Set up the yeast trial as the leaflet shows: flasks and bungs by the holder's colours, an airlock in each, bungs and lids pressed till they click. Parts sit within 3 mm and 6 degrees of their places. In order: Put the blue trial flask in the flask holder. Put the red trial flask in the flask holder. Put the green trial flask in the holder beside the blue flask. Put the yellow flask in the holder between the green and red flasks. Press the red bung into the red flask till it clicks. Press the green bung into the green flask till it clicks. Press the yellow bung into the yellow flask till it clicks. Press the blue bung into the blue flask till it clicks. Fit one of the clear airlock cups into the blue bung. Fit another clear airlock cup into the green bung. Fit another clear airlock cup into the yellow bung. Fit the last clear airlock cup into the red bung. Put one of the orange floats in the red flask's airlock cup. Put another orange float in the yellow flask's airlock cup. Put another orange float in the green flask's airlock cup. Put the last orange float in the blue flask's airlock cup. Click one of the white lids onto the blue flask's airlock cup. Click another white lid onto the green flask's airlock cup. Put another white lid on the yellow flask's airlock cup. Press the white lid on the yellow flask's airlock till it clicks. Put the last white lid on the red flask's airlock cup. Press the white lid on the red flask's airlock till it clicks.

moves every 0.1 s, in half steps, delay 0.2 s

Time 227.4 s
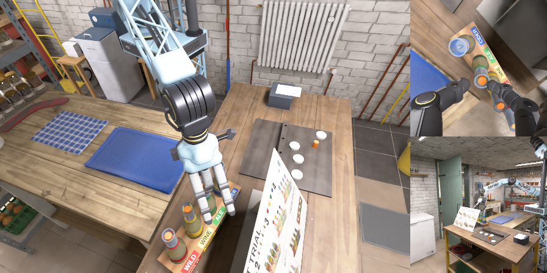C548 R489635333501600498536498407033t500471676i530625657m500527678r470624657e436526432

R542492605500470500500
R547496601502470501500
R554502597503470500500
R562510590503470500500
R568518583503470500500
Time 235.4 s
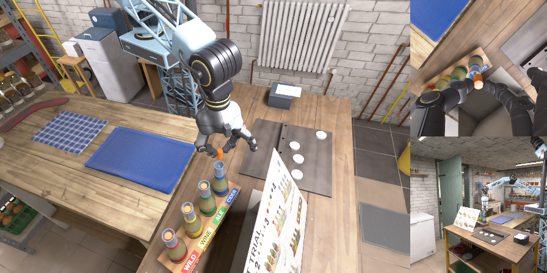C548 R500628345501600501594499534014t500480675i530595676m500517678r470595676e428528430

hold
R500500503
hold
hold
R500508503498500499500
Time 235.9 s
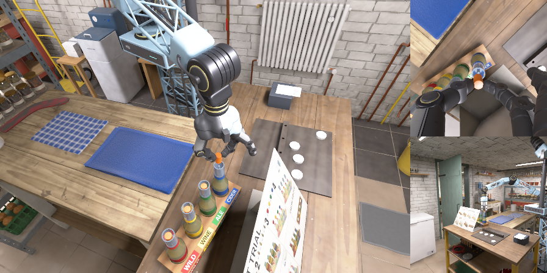C548 R500629344500600500594500534014t500480675i530595676m500517678r470595676e428528429

R502518504
R500522503500500497500
R500520503
R499518502
R499516502
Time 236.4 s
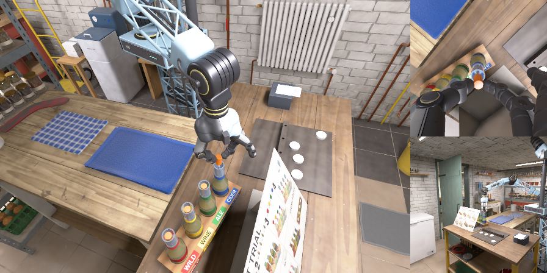C548 R500633345501600500594499534014t500480675i530595676m500517678r470595676e427529429

R500516500
R500518500
hold
R499504502
R499498502
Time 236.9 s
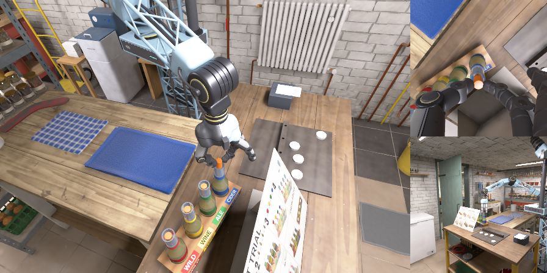C548 R500637345502600500594499534014t500480675i530595676m500517678r470595676e427531428

hold
Rt500503499m500493498
Rt500501499m500498499
Rt500499500m500501500
hold
Rt500499500m500501500
Rt500499500m500501500
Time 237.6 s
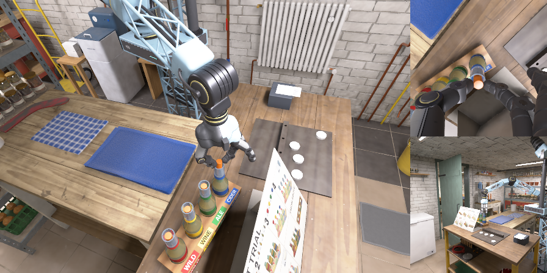C548 R500637345502600500594499534017t500478675i530595676m500519678r470595676e427531428

Rt500496500i500502499m500503500r500502499
Rt500497500
Ri500510495m500503500r500510495
Ri500518490r500516491
Ri500518490r500517490
Ri500515490r500515490
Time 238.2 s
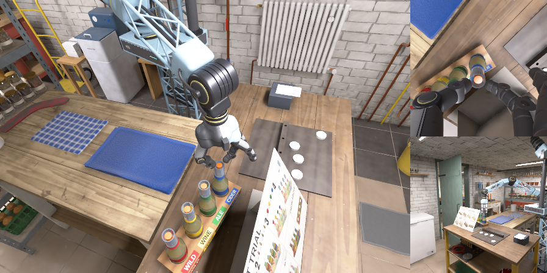C548 R500637345502600500594499534024t500475676i530604671m500522678r470603672e427531428

Ri500512491r500512492
Ri500509493r500509493
Ri500506495r500507494
R500498503t500498500i500503497m500502500
R504490511t500494500m500505500
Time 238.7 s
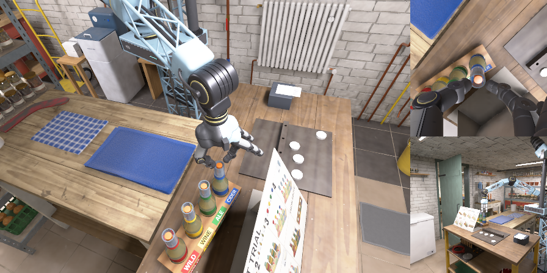C548 R500637345502600500594499534024t500475676i530623658m500523678r470622659e427531428

R513480522t500491500m500509500
R530474545t500489500m500511500
R547478565t500488500i500501500m500512500
R566488570500496500500m500508500
R579502565502494501500
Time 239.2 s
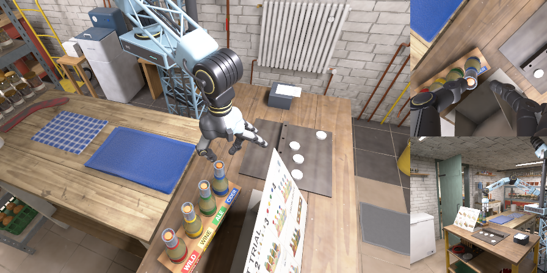C548 R506633353502600499594499533046t500465676i530625657m500534678r470624657e429525432

R587524549502492501500
R592540534502490501500
R591552523500490500500e561550481
R589558516500490500500
R586562511500490500500
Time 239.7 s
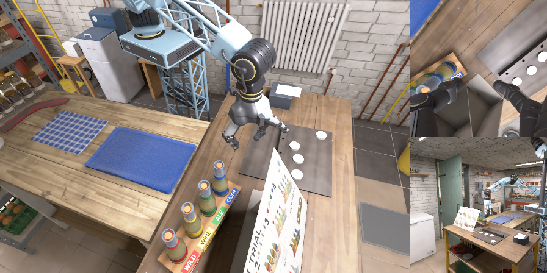C548 R528640365501600500592499540056t500459676i530625657m500538678r470624657e443529431

R586562511498490499500
R586564514498488499500
R583562517497488500500
R584562519497492500500
R585562521498494499500
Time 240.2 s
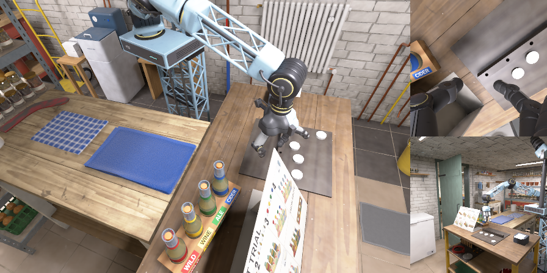C548 R551656368500600501587500549056t500459676i530625657m500538678r470624657e461546429

R584562525
R581560528
R578556533
R569550530
R549538523
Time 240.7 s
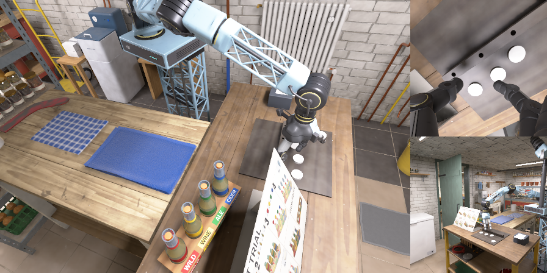C548 R572672375500600501586500551056t500459676i530625657m500538678r470624657e480562432

R528526516
R509512508
R500502506
hold
hold
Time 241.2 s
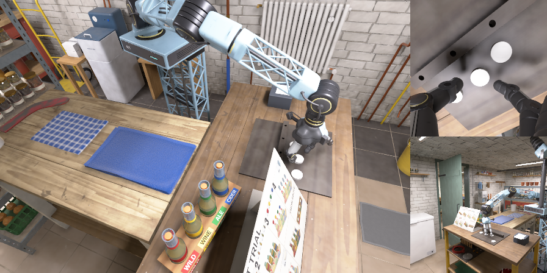C548 R580679378500600500586500551056t500459676i530625657m500538678r470624657e486568435

hold
hold
hold
R499500502
hold
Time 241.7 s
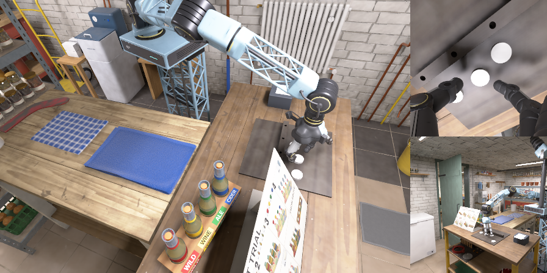C548 R579678379500600500586500551056t500459676i530625657m500538678r470624657e486567434

hold
R503516503
R505526504
R502532504
R499526502
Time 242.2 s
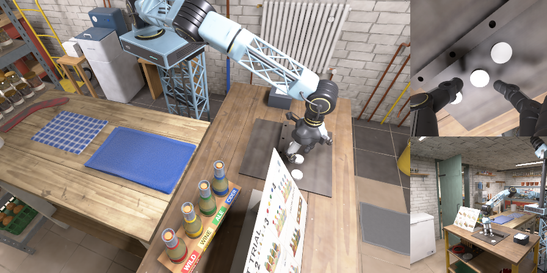C548 R580682379500600500586500551056t500459676i530625657m500538678r470624657e487570435

R497516500
hold
hold
Rt500501500m500498500
Rt500505500m500495500
Rt500508500m500491500
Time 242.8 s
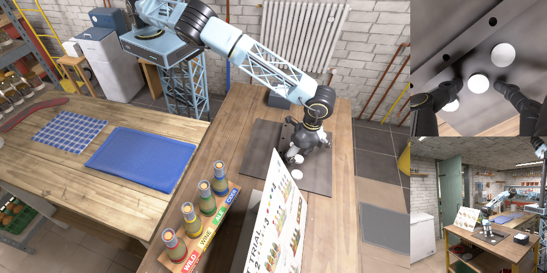C548 R580685379501600500586499551056t500459676i530625657m500538678r470624657e488572435

Rt500511500m500488500
Rt500512500m500489500
Rt500503499i500499501m500496499r500499502
Rt500502500i500496503m500497499r500496504
Rt500501499i500494505r500494505
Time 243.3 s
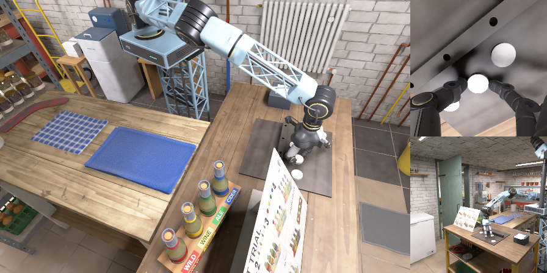C548 R580685379500600500586500551037t500468676i530625657m500529678r470624657e488572435

Rt500503500i500494505m500495499r500493506
Ri500492506r500493506
Rr500493505
R499500502i500495504r500496503
R496486499i500496503r500500499
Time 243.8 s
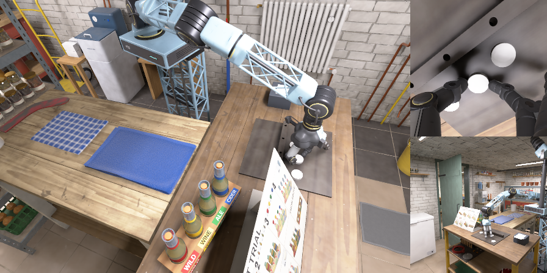C548 R580685379500600500586500551037t500468676i530615665m500528678r470615665e488572435

R488468495r500498501e482480493
R469442487500502500500e465460486
R448428481500504500500e451440484
R429418478500506500500
R417420483500506500500
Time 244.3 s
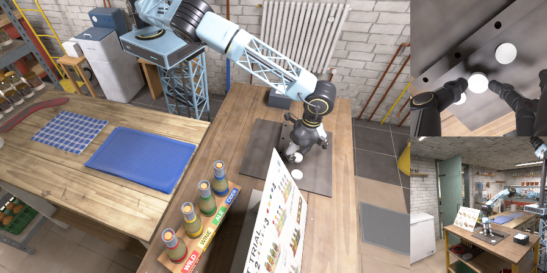C548 R575676376500600500587500550037t500468676i530611668m500528678r470612667e481564432

R411422487500506500500
R407428488501506498500
R406434490503506500500
R404440489502506501500
R405446487502506501500
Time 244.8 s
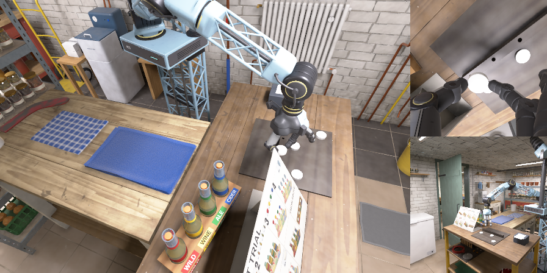C548 R552657372501600499589500545037t500468676i530611668m500528678r470611667e461542430

R407452483503506503500
R403454477503506503500e425460501
R400452475502506501500e425462504
R401454468500506500500
R408456460502506501500
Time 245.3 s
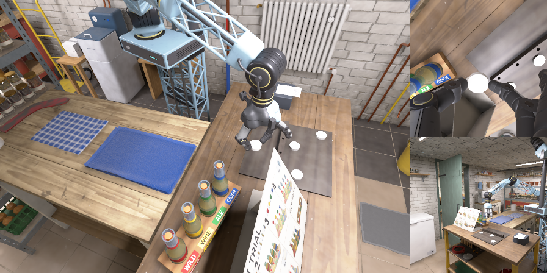C548 R527643367500600499591500541037t500468676i530611668m500528678r470611667e442529431

R413458448502506501500
R419460438502506501500
R428462430500506500500
R444468430500506500500
R462482446
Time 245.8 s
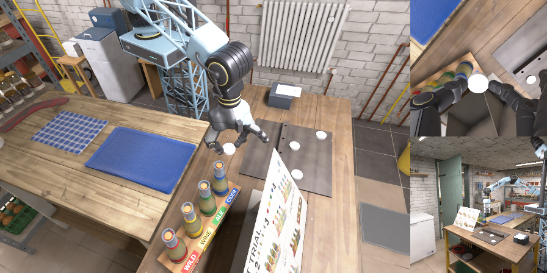C548 R505633353500600500593500536037t500468676i530611668m500528678r470611667e429525432

R481496467
R492502485
hold
hold
hold
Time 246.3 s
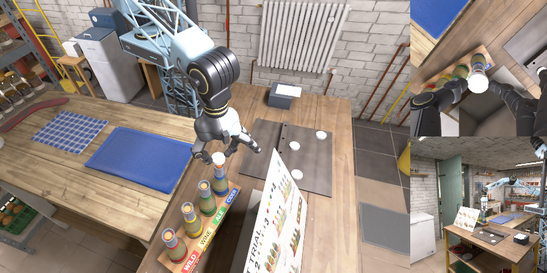C548 R500631344500600500594500534037t500468676i530611668m500528678r470611667e428528430

hold
hold
R502500501
hold
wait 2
R500514500
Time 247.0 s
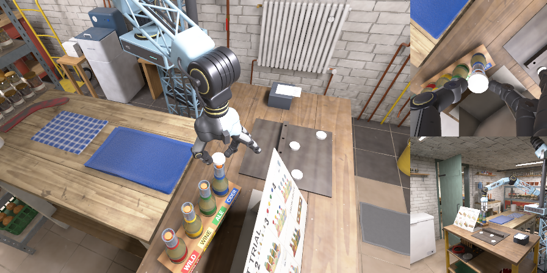C548 R500631345500600500594500534037t500468676i530611668m500528678r470611667e428528430

R500528500
R500534500
R499528502
R500522503
R500518503
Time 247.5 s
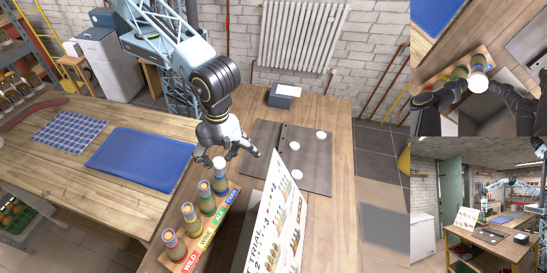C548 R500637344500600500594500534037t500468676i530611668m500528678r470611667e429531428

R500518500
R499518502e497512492
R499512502
hold
hold
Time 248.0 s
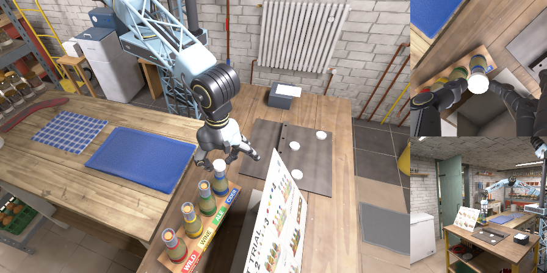C548 R500641345500600499594500534037t500468676i530611668m500529678r470611667e428533427

R499506502
Rt500506498m500492498
Rt500516495m500478493
Rt500526491i500497501m500463485r500496502
Rt500530488i500495503m500456479r500492505
Rt500530488i500492505r500492505
R500508500i500492505r500492505
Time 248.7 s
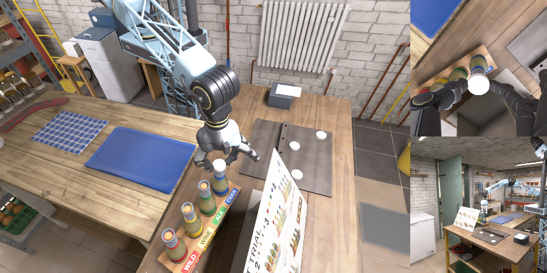C548 R500641345500600499594500534034t500470675i530609669m500527677r470609668e428533427

R500514500i500492505r500492504
R500518503m500456479
R500520503i500496502r500495502
R500520500
R500518500
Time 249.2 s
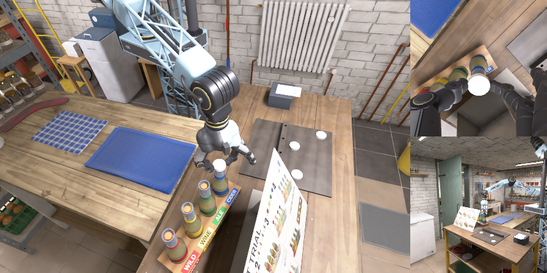C548 R500642345500600499594500534034t500470675i530599675m500527677r470598675e428533427

Ri500499500m500457480r500498501
hold
R500514500i500498500
R500506500
R500498500
R499492502
R499486502
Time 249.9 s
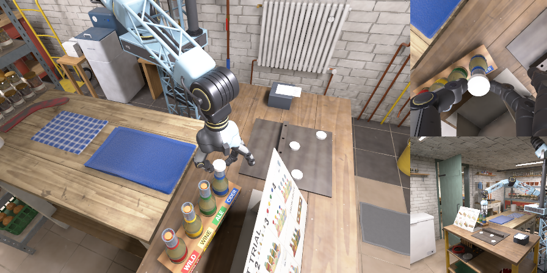C548 R500642344501600500594500534033t500470675i530595676m500527677r470595676e428533427

hold
hold
hold
hold
R499498502
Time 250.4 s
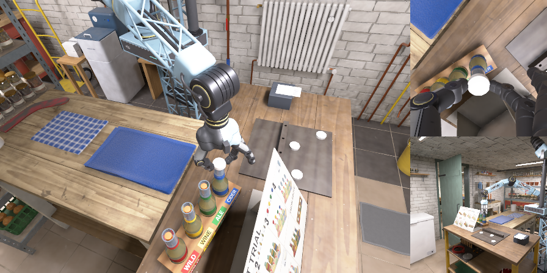C548 R500640345500600500594500534034t500470675i530595676m500527677r470595676e428532427

hold
R499498502
hold
hold
R499506502
R499512502t500522493m500466486
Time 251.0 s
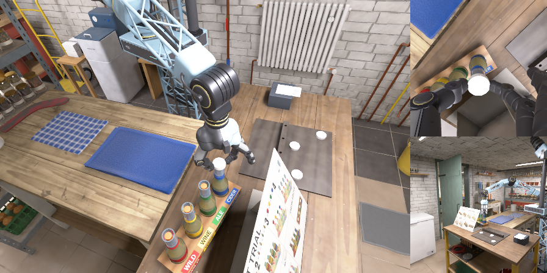C548 R500640345500600500594500534034t500470675i530595676m500527677r470595676e428532427

Rt500508498m500487497
R500504500t500499500m500500501
hold
Rm500500499
Rt500500499m500500499
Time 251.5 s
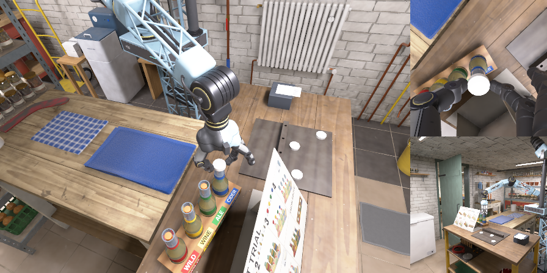C548 R500642345500600500594500534038t500468675i530595676m500529678r470595676e428533427

Rt500498499i500502499m500503499r500502499
Rt500493500i500511495m500507500r500511494
Rt500491500i500516491m500509500r500517491
Rt500493501i500517490m500506501r500517490
Rt500497501i500516489r500515490
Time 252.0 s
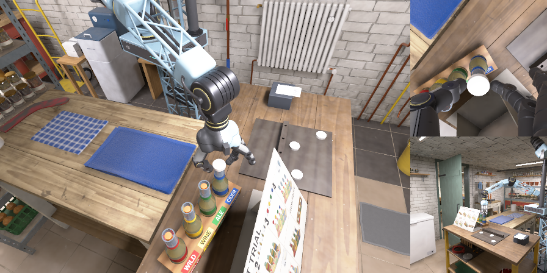C548 R500642345500600500594500534049t500463675i530604672m500535677r470604672e428533427

Ri500512492r500513490
Ri500509493m500499500r500510492
Ri500506495r500507494
Rr500504497
Ri500503498
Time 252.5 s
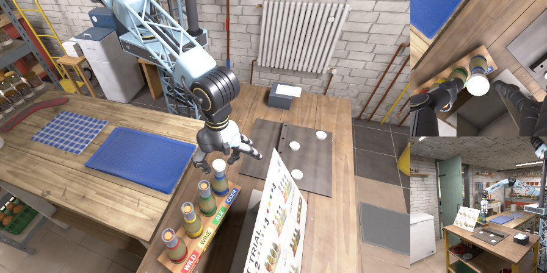C548 R500642345500600500594500534054t500460676i530622659m500538678r470622659e428533427

hold
R499496502t500499500m500501500
R499480502
R499462502500502500500
R499444504500512500500
R501432511500524500500
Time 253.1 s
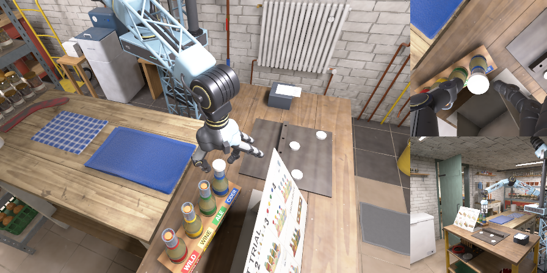C548 R500638345500600500594500534055t500460676i530625657m500538678r470625657e428531428

R512424523500532500500
R522426535502536501500
R536436544502538501500
R548450549502540501500
R558466552500540500500e530470526
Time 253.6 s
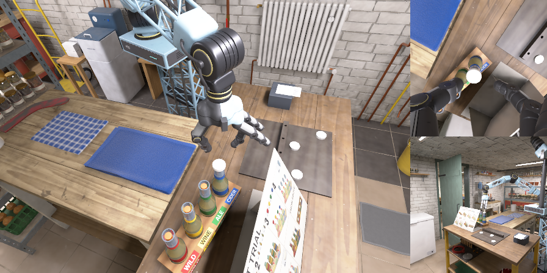C548 R504621351500600500600500506055t500460676i530625657m500538678r470625657e431519436

R565478553500538500500
R568494553500538500500
R569504552500538500500
R572514551500538500500
R569522549500538500500
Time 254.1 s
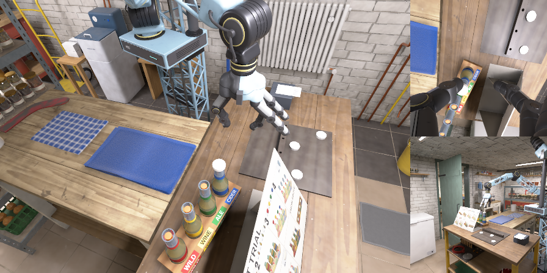C548 R521616365500600499596500471055t500460676i530625657m500538678r470625657e441513442

R569530546500538500500
R568534543501538498500
R565538541501536498500
R564542539500536500500
R564548539500538500500
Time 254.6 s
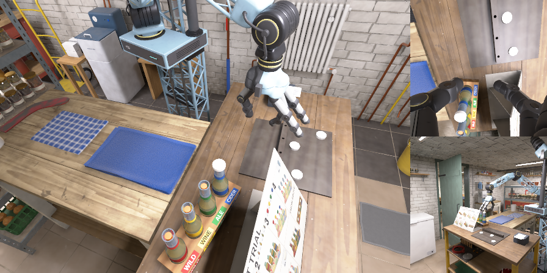C548 R539624377500600500580500440056t500460676i530625657m500538678r470625657e455515445

R564550536498538499500
R561554534498538499500
R558556531498538499500
R556558530500538500500
R555560529500538500500
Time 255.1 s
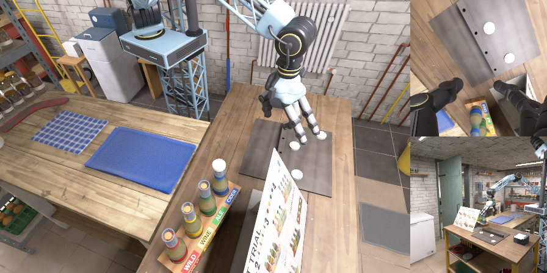C548 R555638386500600500554500416056t500460676i530625657m500538678r470625657e469521447

R553564524498538499500
R553566524498538499500e550540503
R549568523498538499500e548544502
R547570519498538499500e550546503
R545572518498538499500e552548508
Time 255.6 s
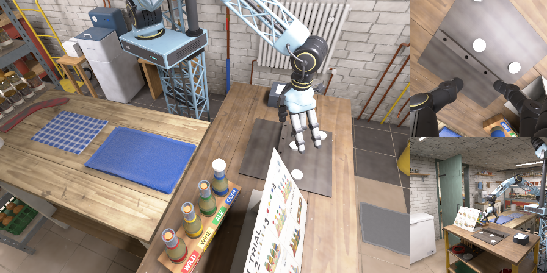C548 R569655392500600501522501402056t500460676i530625657m500538678r470625657e483531448

R542572515497538500500e552552508
R536572513497536500500
R531568511498532499500
R522554508498524499500
R512538505498514499500
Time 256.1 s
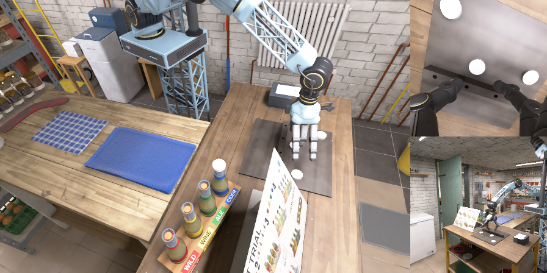C548 R579673396499600500489500401056t500460676i530625657m500538678r470625657e496545450

R504516501
hold
R497498500500500500500
hold
hold
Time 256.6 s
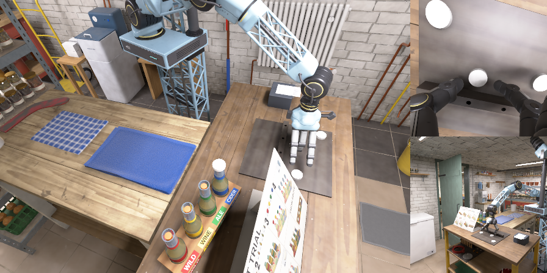C548 R581679396500600500482500402056t500460676i530625657m500538678r470625657e498549450

R497512503
R496526505
R495532503
R497526500
R499514502
